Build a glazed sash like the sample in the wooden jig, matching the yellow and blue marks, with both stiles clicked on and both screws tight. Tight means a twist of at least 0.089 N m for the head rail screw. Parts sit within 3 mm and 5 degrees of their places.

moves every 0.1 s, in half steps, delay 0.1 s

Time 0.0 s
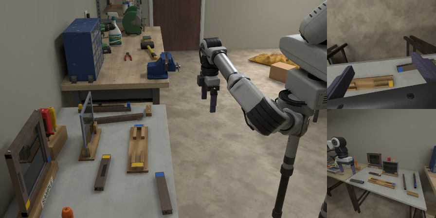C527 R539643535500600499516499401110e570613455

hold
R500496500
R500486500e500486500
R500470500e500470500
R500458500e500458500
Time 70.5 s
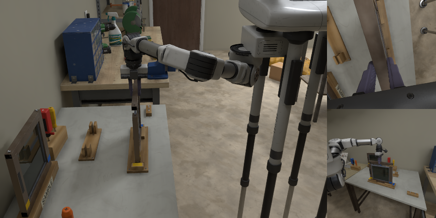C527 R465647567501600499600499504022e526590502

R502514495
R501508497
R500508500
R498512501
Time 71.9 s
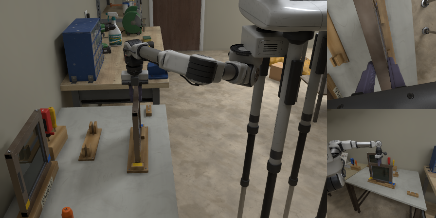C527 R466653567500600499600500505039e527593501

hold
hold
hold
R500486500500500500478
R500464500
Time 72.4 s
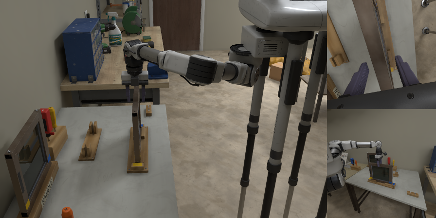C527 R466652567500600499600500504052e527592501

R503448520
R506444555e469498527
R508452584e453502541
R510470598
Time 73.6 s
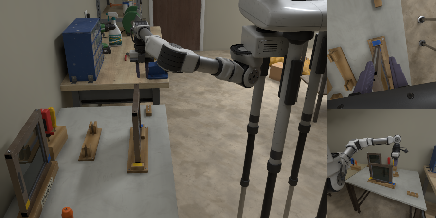C527 R471646619500600499600500504030e500594537

R510566583
R508576573
R507586563502500499500
R505592553
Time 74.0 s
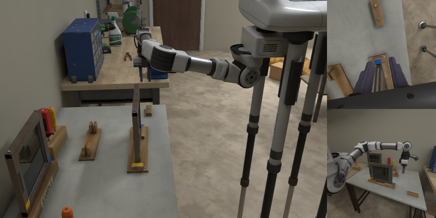C527 R473661636500600498600500504030e494601551

R505596547
R505596545
R504596543
R503598541
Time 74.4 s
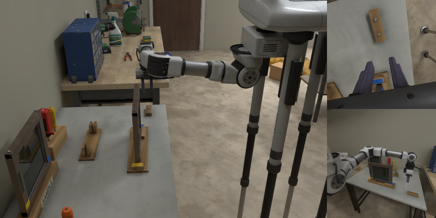C527 R474685648501600499600499504030e491612561

R502590531
R502574518
R501548508
R501520502
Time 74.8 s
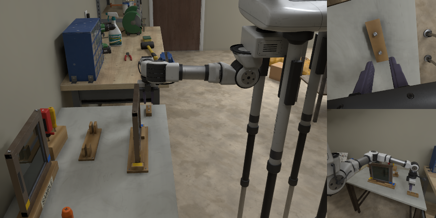C527 R475701653500600499600500504030e490621567

hold
hold
hold
hold
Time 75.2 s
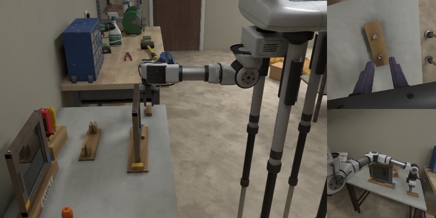C527 R475702652500600499600500504030e490621567

R497516503498498501500
R496532506
R498538505
R498532501
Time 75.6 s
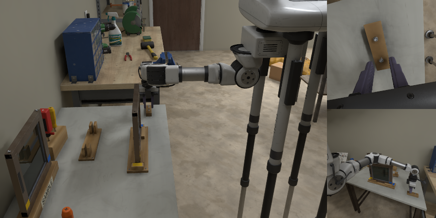C527 R474707653500600498600500505030e490624569

R500520500
hold
hold
R500498500500500500470
hold
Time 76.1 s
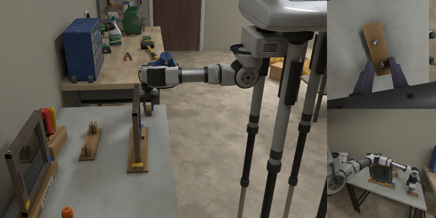C527 R474709653500600498600500504030e490625569

hold
hold
hold
hold
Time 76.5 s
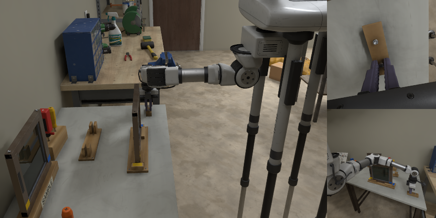C527 R474709653500600498600500504008e490625569

hold
hold
R500480500
R501460497
R505446490500504500500
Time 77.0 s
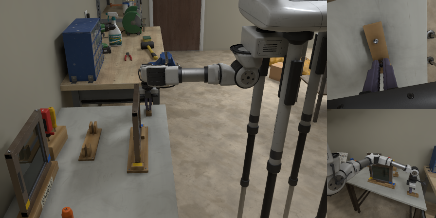C527 R474705653500600498600500504008e490622568

R510442480500510500500
R517434458500518500500
R525428438499526498500
R530426428499532498500
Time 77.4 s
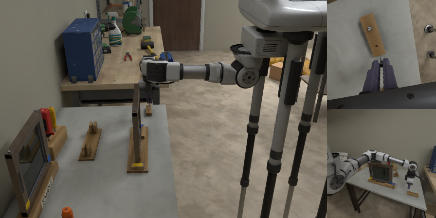C527 R478689643500600499599500489008e491614558

R532430426499536498500
R529434424497536499500
R525436424499536498500
R521436421500538500500
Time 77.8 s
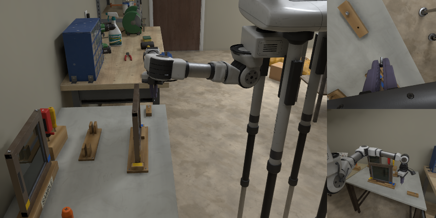C527 R484676629500600499594500466008e495605541

R516438416500538500500
R510440412497536499500
R506444411497534499500
R501446409499530498500e551494419
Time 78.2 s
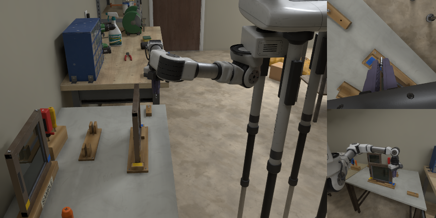C527 R486663610499600499581500442008e505599523

R497446406499524498500
R495448405500514500500
R495450406498506501500
R494450407
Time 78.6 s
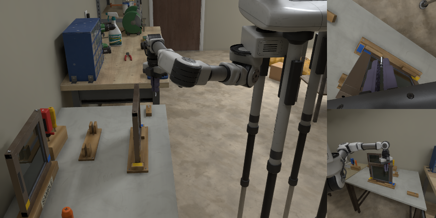C527 R486652590499600499574500433008e518598506

R491450406
R488452405
R485456406
R478460404
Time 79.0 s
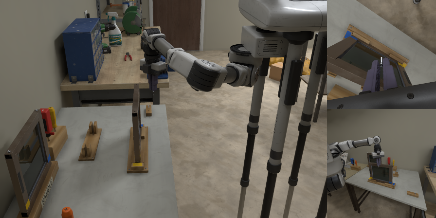C527 R483641569500600499574499433008e532597495

R471466404e549498471
R463472405e550474481
R455478405e540472488
R451486407e524494490
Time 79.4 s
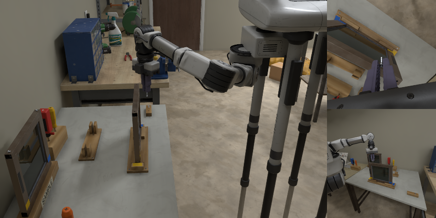C527 R476635549500600499574499433008e542594491

R449498414e508508493
R461516435
R476528460
R490522482
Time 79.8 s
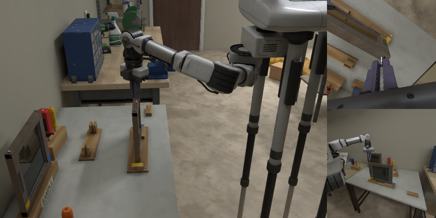C527 R468637534501600499574499433008e543597489

hold
hold
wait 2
R499504496501500502500
R498510494501500504500
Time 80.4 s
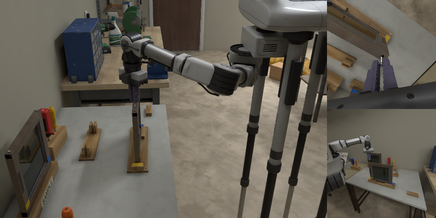C527 R467638534500600498574499433008e543597489

R500514494501500504500
R501514496
R500512500
R500508500
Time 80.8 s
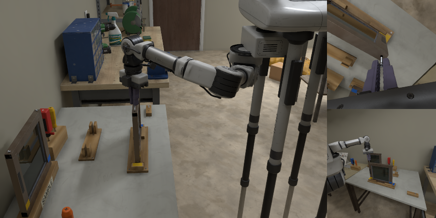C527 R467641532498600499574501433008e544599488

R500510500
R500510500
R500508500
hold
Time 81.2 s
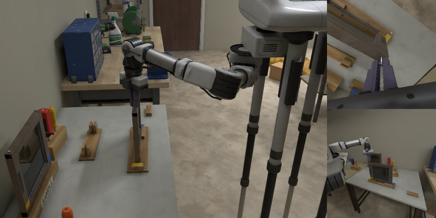C527 R467643532498600499574501433008e544600487

hold
hold
R500506500
R500514500
R500516500
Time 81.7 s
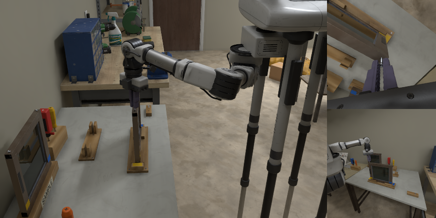C527 R467644532498600499574501433008e545601487

R500512500
R500508500
R500506500
R500506500
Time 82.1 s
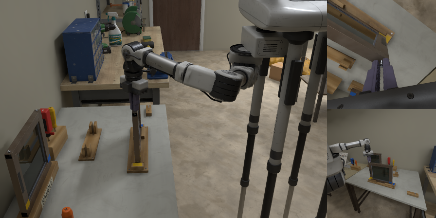C527 R467647532498600499574501433008e545602487

hold
R500502500
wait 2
R500500500500500500522
hold
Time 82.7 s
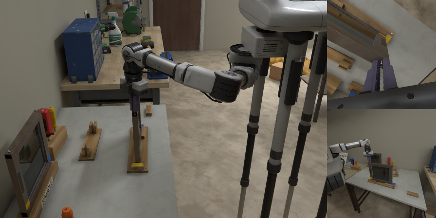C527 R467647532498600499574501433008e545602487

hold
hold
hold
hold
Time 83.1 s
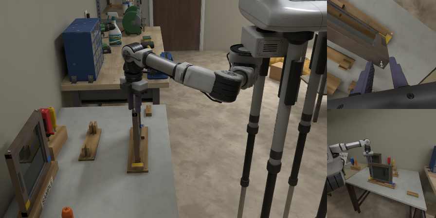C527 R467647532498600499574501433030e545602487

R501490502
R503470508500498500500
R514464529500492500500
R531478561500484500500
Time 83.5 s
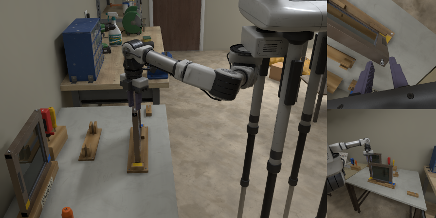C527 R469642537498600499577501436030e544599488

R544494584502476499500
R546504592502470499500
R544512593502468499500
R539518596501466497500
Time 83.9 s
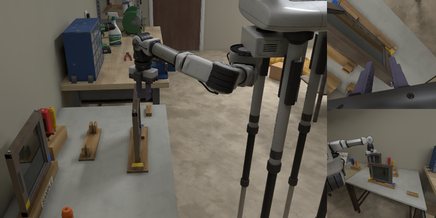C527 R478643554498600499587501452030e541595491

R533524596501464497500
R527528597502462499500
R520530597502464499500
R514532597503464497500e429518545
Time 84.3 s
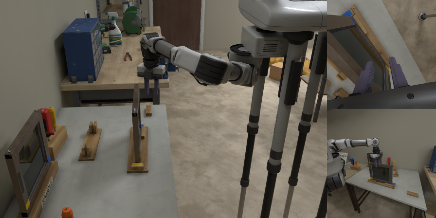C527 R484648575499600498597501477030e531590499

R510536596503466497500e424528549
R506540597502468499500e429514558
R506540597500474500500
R506540597500482500500
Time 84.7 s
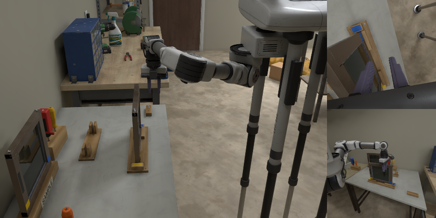C527 R485657596500600499600500500030e515593512

R503540596502488499500
R503540596
R501540595
R496542594
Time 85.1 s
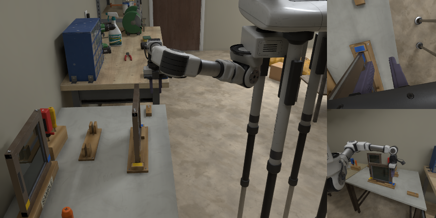C527 R486667620501600499600499505030e502596529

R492546594
R487548593
R482550591
R477552588
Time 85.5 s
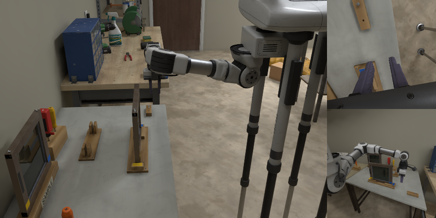C527 R483676637501600499600499505030e494602549

R473554583
R468556581
R468558579
R469562576
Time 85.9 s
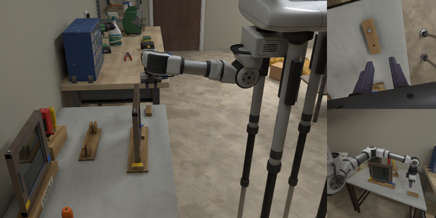C527 R477689655501600499600499505030e490611568

R474562560
R483558536
R493542515
R498518505
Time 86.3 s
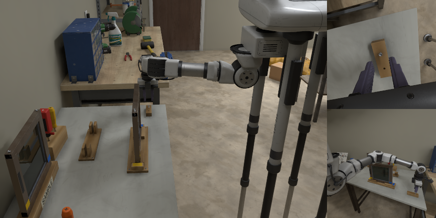C527 R474701664501600499600499505030e490619579

hold
hold
hold
hold
R500518500
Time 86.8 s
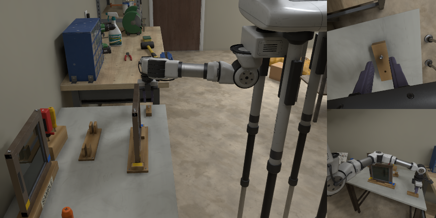C527 R473701664500600499600500505030e490619578

R498534501498500501500
R498540501
R500534500
R502520499
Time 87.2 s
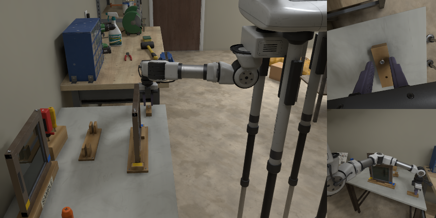C527 R473709664500600498600500505030e491623580

R500506500
hold
R500500500500500500470
hold
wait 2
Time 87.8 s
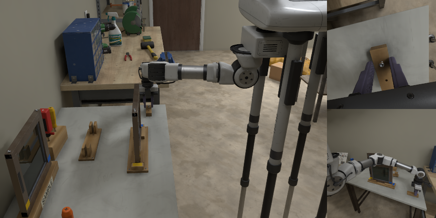C527 R473709664500600498600500504019e491624580

hold
hold
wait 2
R500480500
R502460499
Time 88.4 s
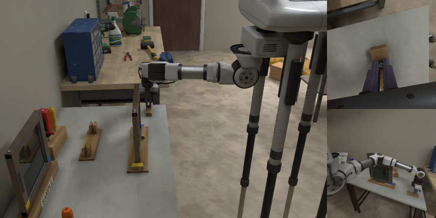C527 R473709664500600498600500504008e491623580

R507446496500494500500
R514442493500488500500
R528434484500478500500
R540428476500470500500
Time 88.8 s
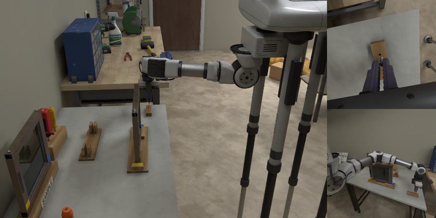C527 R476697663500600499599501511008e490615576

R546428474500464500500
R544434474499464498500
R542440475499464498500
R540444476499464498500
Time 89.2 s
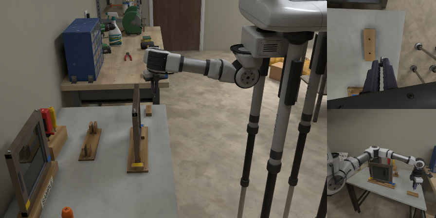C527 R485682657499600499593501536008e491604568

R539446478499464498500
R537448479497464499500
R537450479498464501500
R535452479500466500500e511468477
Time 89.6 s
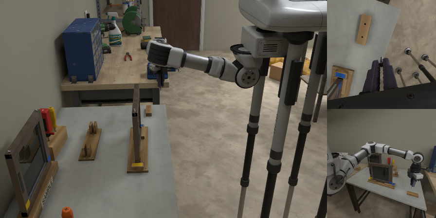C527 R494669652499600499578501563008e494595564

R528458482500472500500e508478480
R521468487499478498500e503494484
R513484494499488498500e499504492
hold
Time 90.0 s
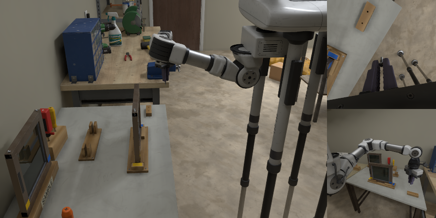C527 R499662649500600499566501575008e495593560

hold
hold
B501500500
B506502500
B516506500
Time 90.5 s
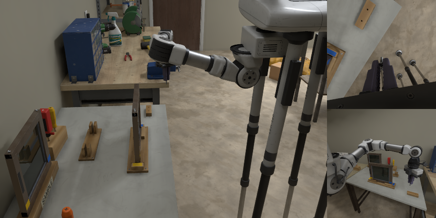C527 R498662649500600499566501575008e494593560

R497500499 B527511500
B538515500
B547519501
B554521501
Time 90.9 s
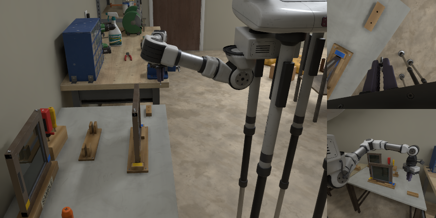C527 R486662643500600499566501575008e479593553

B558523500
B560524500
B560524500
B558523501
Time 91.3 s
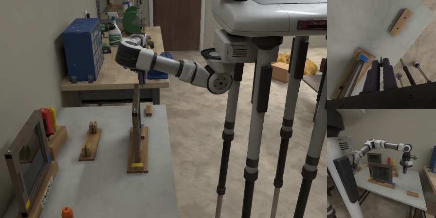C527 R461662632500600499566501575008e454593542

B554521501
B547518500
B539515500
B529512500
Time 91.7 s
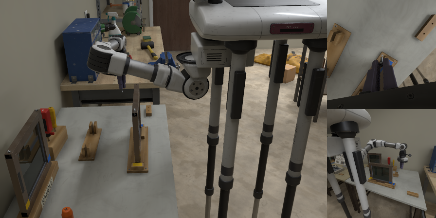C527 R439662622501600499566501575008e433593532

B518507500
B507503500
hold
hold
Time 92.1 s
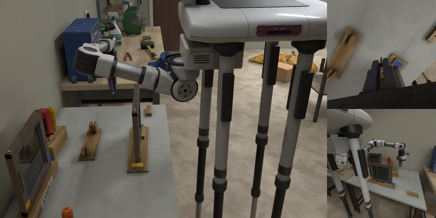C527 R432662619500600499566501575008e428593530

hold
hold
hold
hold
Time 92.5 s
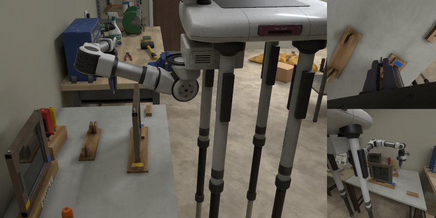C527 R433662619500600499566501575008e429593530

R514486491500492500500
R528472484500484500500e503496484
R539460478500476500500e501504478
R547456476500470500500e506494479
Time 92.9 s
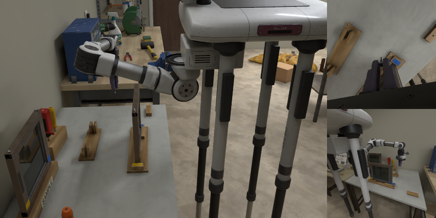C527 R437658617500600499560501580008e429593527

R546454474498466501500e504496482
R544456474498466501500e503496484
R542458475499466498500e509484482
R542460475499464498500e507488485
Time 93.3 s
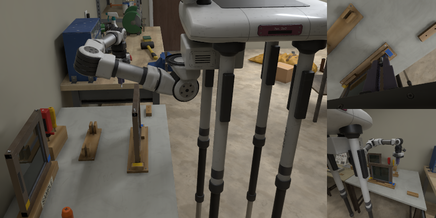C527 R446648612500600499538501592008e431590523

R544460474498464501500e502498489
R545462476498464501500e508486491
R550462472500466500500
R553468469500468500500e511482483
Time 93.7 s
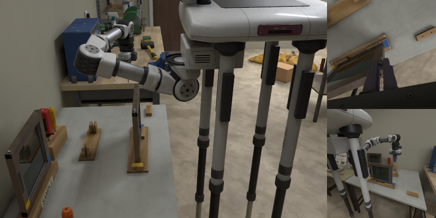C527 R456639606499600499512502599008e433587520

R544496474499476498500e496514493
R526524485499484498500e491524499
R511524494e496514499
R503508497500498500500e499506503
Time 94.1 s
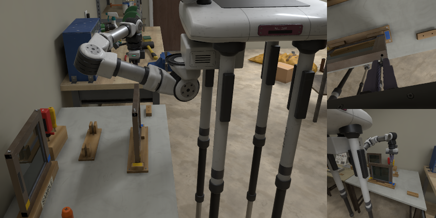C527 R464640602500600499496501600008e432589518

hold
hold
R497504503
R498508505498498501500
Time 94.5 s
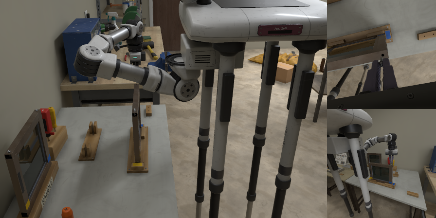C527 R464640601500600499496501600008e432590518

R499508504
R499508503501500502500
R498510501
R500510500
